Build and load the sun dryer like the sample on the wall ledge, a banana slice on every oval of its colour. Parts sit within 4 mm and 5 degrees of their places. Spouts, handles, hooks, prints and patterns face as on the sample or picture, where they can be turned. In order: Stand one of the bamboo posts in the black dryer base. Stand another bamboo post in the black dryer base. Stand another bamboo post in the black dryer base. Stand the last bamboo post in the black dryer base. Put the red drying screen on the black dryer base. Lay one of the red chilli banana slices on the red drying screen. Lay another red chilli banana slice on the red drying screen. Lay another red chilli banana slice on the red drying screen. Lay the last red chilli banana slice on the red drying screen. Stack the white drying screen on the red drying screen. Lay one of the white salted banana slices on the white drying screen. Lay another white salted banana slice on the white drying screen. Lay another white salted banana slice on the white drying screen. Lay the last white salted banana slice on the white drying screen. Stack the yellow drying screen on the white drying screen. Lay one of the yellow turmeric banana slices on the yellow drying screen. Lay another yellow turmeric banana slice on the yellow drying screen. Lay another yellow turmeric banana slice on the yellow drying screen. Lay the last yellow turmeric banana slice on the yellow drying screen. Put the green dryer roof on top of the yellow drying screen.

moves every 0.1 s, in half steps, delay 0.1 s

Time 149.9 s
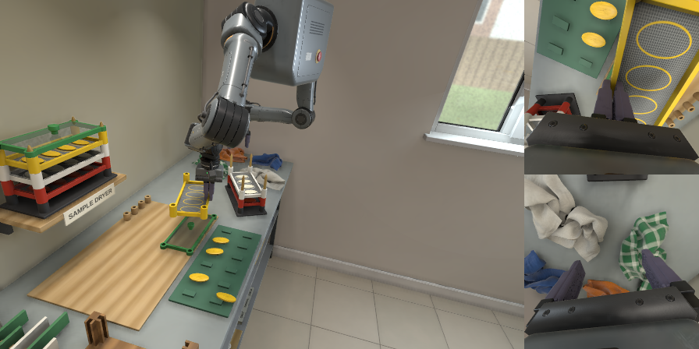C525 R482650632500600500411500455094e557587589 L469649495500600499400500493007e487558420

L554472587500492500500
L555472589502492499500
L550470591503492501500
L549472590502492499500
L551474590502492499500
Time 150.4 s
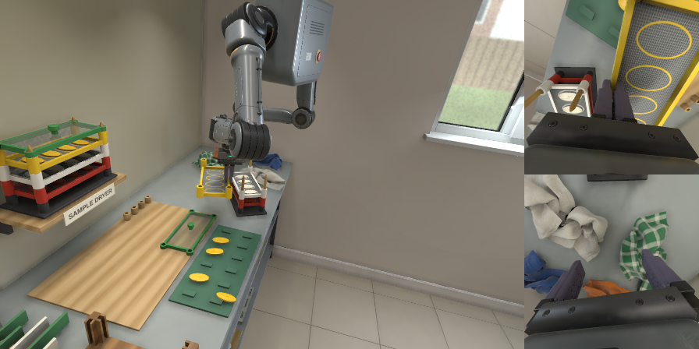C525 R481650632500600500411500455094e557587589 L483641519500600500401500485007e501572437

L554482591500492500500
L548492592500492500500
L550498596502492499500
L552498595502492499500
L551498593500490500500
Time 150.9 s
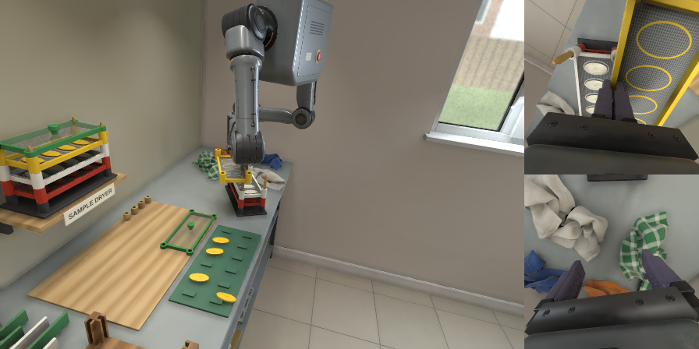C525 R482650632500600500411500455094e557587589 L498638545500600500403500477007e497583459

L552500595500490500500
L548502588500492500500
L541504576502494499500
L531506556502496499500
L519508535
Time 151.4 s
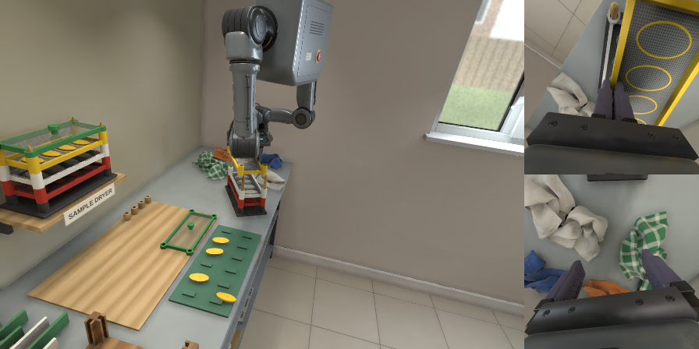C525 R482649632500600500411500455094e557587589 L510640568500600500404500470007e494588481

L510506518500498500500
hold
hold
hold
hold
L500512500
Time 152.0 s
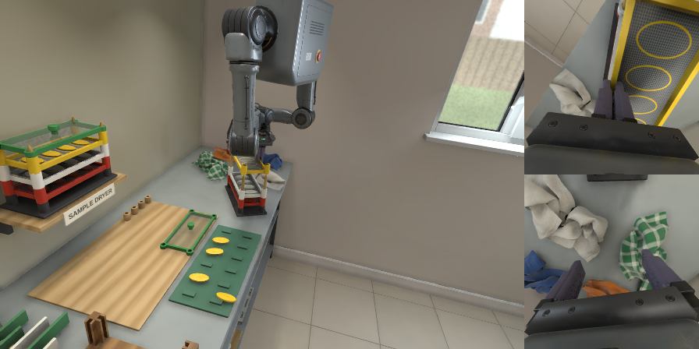C525 R482650632500600500411500455094e557587589 L511640570500600500405500470007e494588484

L500526500498500501500
L499532498
L498532501
L500540500
L500546500
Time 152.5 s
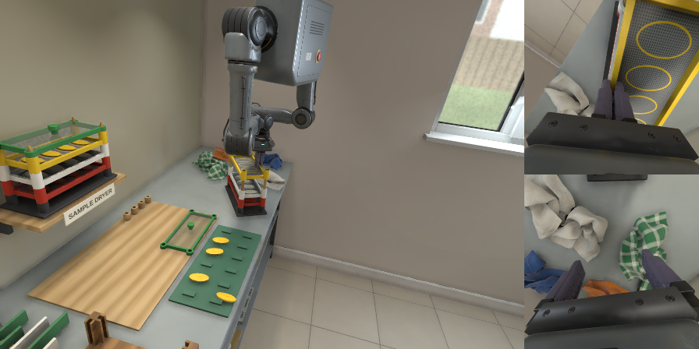C525 R482649632500600500411500455094e557587589 L511651570500600499405500470007e488588485

L500544500
L500536500
L500528500
L500522500500500500516
L497512499
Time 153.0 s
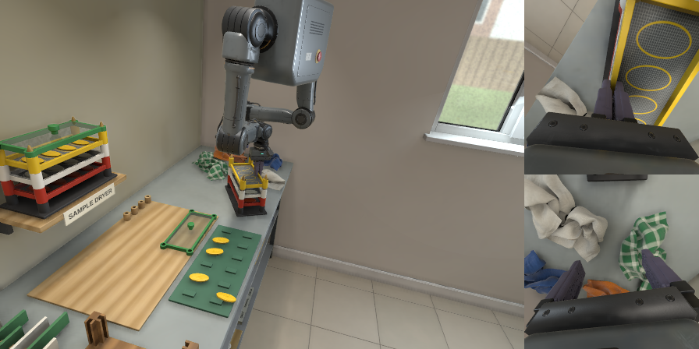C525 R482650632500600500411500455094e557587589 L511659569500600499405500470007e483588488

hold
L500500500
hold
hold
hold
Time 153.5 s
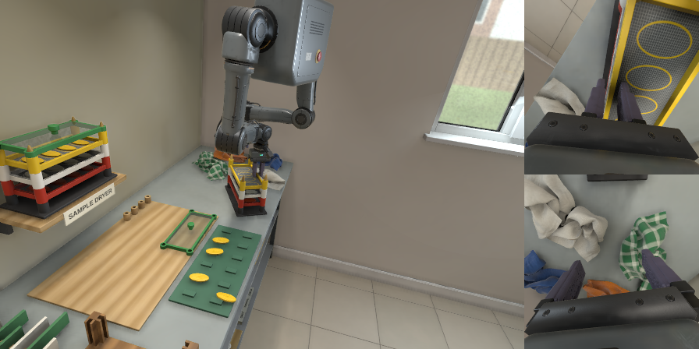C525 R482650632500600500411500455094e557587589 L511659569500600499405500470023e483588488

hold
L497472495
L493446483500498500500
L487442455500484500500
L478448430500470500500
L471454413498464501500e523488408
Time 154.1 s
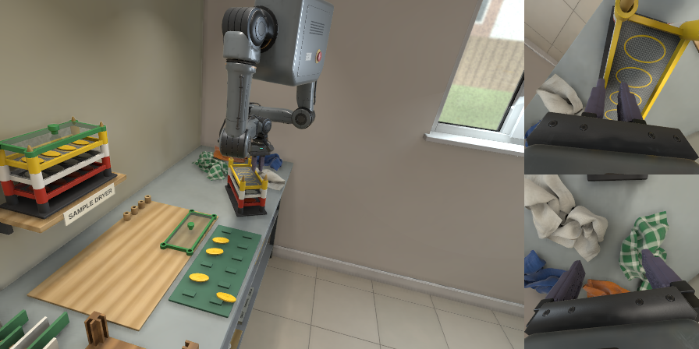C525 R482650632500600500411500455094e557587589 L507646558500600500410500456023e488588475

L469460410498464501519
L470466407500462500500
L469474405500462500500
L469488405498462501500
L470498407498464501500
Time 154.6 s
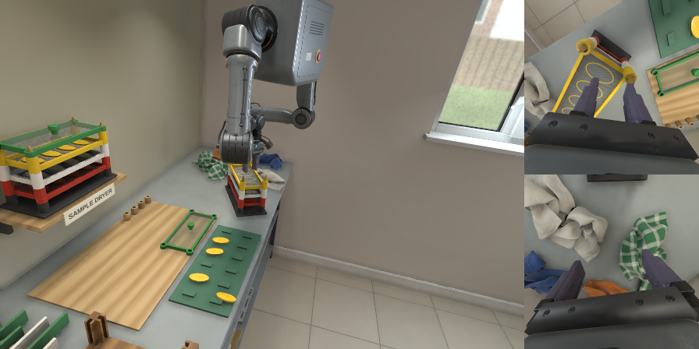C525 R482649632500600500411500455094e557587589 L499639535500600499429500430042e489580448

L469508410500464500500
L470520412500466500500
L471542418500468500500
L474560423500470500500
L473570426500472500500
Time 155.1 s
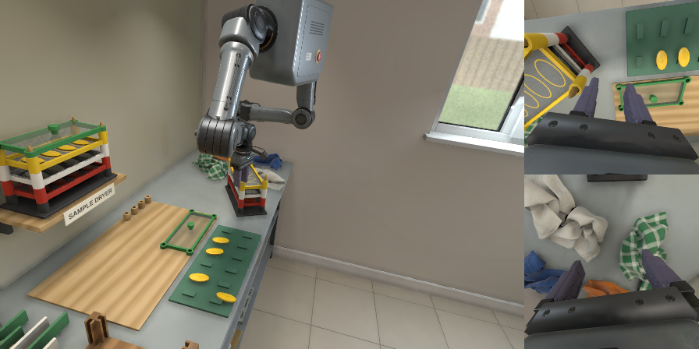C525 R482650632500600500411500455094e557587589 L491648511500600499455500411042e474565428

L474572427501472502500e437460480
L476572427501470502500e461468483
L473572426500470500500e490474481
L478572426502472499500e502482483
L478570430502474499500
